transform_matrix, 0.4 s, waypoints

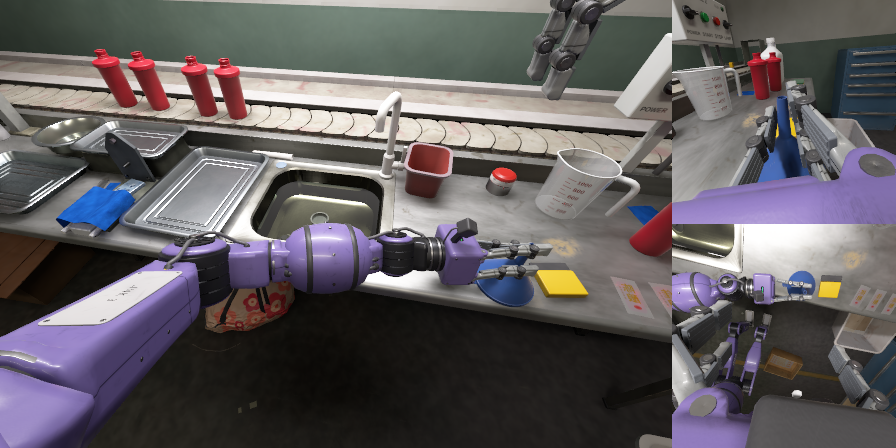R 546 -218 532, 0 0 -100, 0 -100 0, 128. L 567 -280 234, 18 -98 0, -97 -17 15, 19. Camera 194 15 647, 68 13 -73, 18 -98 0
right matrix: 1.000 -0.002 0.000 0.546 -0.002 -1.000 0.001 -0.218 0.000 -0.001 -1.000 0.532; gripper: 0.128
left matrix: 0.146 -0.974 0.175 0.567 0.030 -0.173 -0.984 -0.280 0.989 0.149 0.004 0.234; gripper: 0.019

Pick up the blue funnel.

left matrix: 0.159 -0.968 0.193 0.568 0.035 -0.190 -0.981 -0.279 0.987 0.163 0.003 0.240; gripper: 0.000
